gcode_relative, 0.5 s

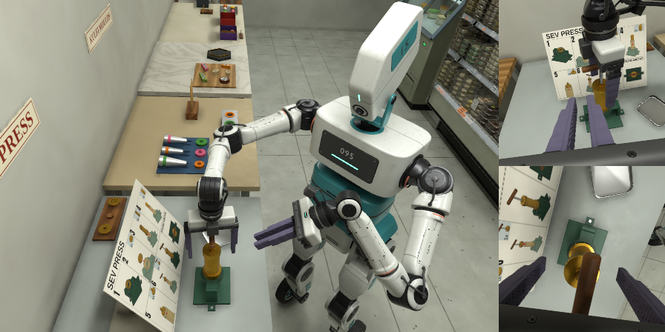R 571 -131 189, 0 0 -100, -85 53 0, 118. L 508 2 310, 61 -55 -57, -67 -74 0, 17. Base. Camera 999 428 1103, -55 -54 -63, -73 68 5

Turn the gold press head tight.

T1 G91 G1 X0.1 Y-0.5 Z0.3 A0.0 B0.0 C47.1 S118.2
